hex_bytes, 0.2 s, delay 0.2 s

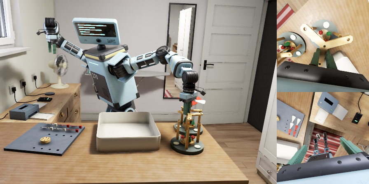R -641 176 1706, 0 100 0, -58 0 82, 110. L 297 451 1230, 0 100 -1, -70 0 -71, 21. Base. Camera 666, 1 27 96, 100 -3 0

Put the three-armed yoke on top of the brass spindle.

800800800800800800000808807844800800800FF8800800800
